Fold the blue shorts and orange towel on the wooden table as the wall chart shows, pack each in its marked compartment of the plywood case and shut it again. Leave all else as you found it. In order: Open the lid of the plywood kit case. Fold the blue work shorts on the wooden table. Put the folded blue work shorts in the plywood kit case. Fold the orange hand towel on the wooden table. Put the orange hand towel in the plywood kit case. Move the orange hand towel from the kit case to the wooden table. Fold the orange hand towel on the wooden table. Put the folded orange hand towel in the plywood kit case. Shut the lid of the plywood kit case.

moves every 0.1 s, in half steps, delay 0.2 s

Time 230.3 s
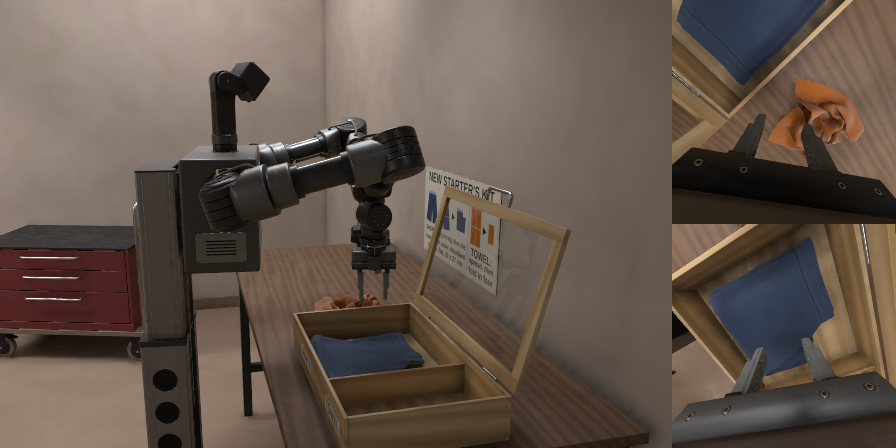C512 R522634626500600500600500502051e531535573 L524634685500600500425500566051e512538739

B498500475
L499500494 B498500466
R498500496 B498500459
B498500453
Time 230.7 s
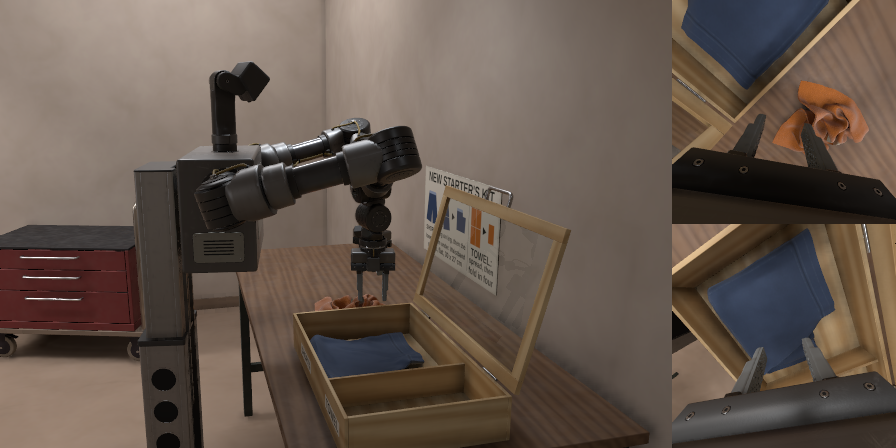C512 R521634622500600500600500498051e528535569 L525634681500600500427500569051e515538735

B497500445
L501498498 B496500439
L499498497 B496500434
B496500428
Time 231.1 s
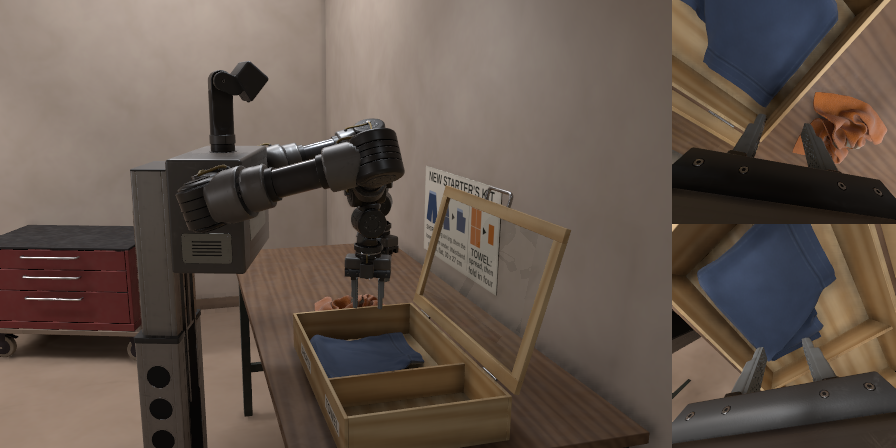C512 R516634605500600500598500481051e512535549 L530634663500600500439500580051e530538715

R498498499500502500500 B496500423
B496500422
B496500419
B495500416
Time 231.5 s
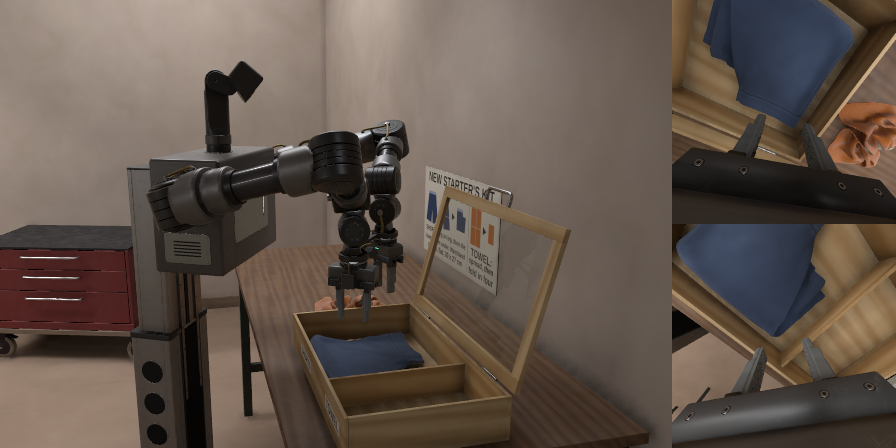C512 R507634587500600500593500463051e495535534 L531634640500600500455500590051e540538695

R498500499 B495500416
B495500414
L498500499 B495500416
B495500418
